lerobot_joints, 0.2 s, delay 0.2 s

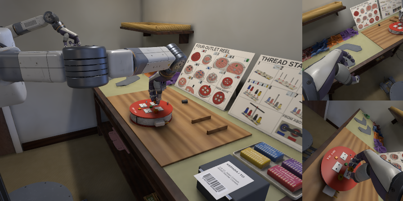R joints 99 55 -103 72 132 -72 -72, 592 -317 898, 0 0 -100, 15 99 0, 15, tips 15 30 124, 24 60 125, 6 61 125, -10 42 57, -21 41 52. L joints 68 96 -48 116 114 -68 16, 422 360 1030, -10 -36 -93, -97 23 2, 27, tips 15 -14 124, 21 -77 125, 6 -34 76, -9 -32 67, -20 -34 61. Torso joints 587. Base. Camera 162 -966 1225, 49 78 -39, 85 -53 0
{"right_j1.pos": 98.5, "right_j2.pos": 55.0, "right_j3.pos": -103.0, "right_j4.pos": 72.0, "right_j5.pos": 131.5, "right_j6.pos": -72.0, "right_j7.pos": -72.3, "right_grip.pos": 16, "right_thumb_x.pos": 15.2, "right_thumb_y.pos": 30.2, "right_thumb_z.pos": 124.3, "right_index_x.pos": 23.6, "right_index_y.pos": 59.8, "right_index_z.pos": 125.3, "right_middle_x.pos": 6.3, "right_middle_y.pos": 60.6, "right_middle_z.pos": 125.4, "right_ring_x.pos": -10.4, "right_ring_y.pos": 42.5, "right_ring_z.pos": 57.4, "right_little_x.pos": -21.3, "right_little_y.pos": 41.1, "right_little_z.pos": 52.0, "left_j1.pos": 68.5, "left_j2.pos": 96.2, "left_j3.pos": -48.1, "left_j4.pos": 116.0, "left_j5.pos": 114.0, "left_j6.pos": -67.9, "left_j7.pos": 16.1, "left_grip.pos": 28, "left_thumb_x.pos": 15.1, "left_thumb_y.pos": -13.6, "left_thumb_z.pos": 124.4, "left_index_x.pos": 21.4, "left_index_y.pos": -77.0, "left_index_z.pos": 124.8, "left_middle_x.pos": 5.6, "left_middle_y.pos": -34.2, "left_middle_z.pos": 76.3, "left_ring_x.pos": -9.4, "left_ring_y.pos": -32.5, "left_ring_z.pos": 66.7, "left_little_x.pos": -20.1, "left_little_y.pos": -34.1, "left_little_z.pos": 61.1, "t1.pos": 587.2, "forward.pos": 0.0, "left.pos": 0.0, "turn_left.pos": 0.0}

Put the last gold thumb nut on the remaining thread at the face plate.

{"right_j1.pos": 97.1, "right_j2.pos": 45.5, "right_j3.pos": -102.0, "right_j4.pos": 69.3, "right_j5.pos": 133.6, "right_j6.pos": -77.6, "right_j7.pos": -81.0, "right_grip.pos": 0, "right_thumb_x.pos": 15.7, "right_thumb_y.pos": 36.3, "right_thumb_z.pos": 123.0, "right_index_x.pos": 23.1, "right_index_y.pos": 57.3, "right_index_z.pos": 124.6, "right_middle_x.pos": 6.1, "right_middle_y.pos": 57.5, "right_middle_z.pos": 123.8, "right_ring_x.pos": -10.7, "right_ring_y.pos": 42.8, "right_ring_z.pos": 57.2, "right_little_x.pos": -20.9, "right_little_y.pos": 41.1, "right_little_z.pos": 52.0, "left_j1.pos": 68.4, "left_j2.pos": 96.4, "left_j3.pos": -48.2, "left_j4.pos": 116.1, "left_j5.pos": 114.1, "left_j6.pos": -67.7, "left_j7.pos": 16.0, "left_grip.pos": 28, "left_thumb_x.pos": 15.3, "left_thumb_y.pos": -13.6, "left_thumb_z.pos": 124.4, "left_index_x.pos": 21.4, "left_index_y.pos": -76.8, "left_index_z.pos": 124.8, "left_middle_x.pos": 5.6, "left_middle_y.pos": -33.9, "left_middle_z.pos": 76.5, "left_ring_x.pos": -8.9, "left_ring_y.pos": -32.3, "left_ring_z.pos": 67.2, "left_little_x.pos": -18.8, "left_little_y.pos": -33.8, "left_little_z.pos": 61.7, "t1.pos": 587.9, "forward.pos": 0.0, "left.pos": 0.0, "turn_left.pos": 0.0}
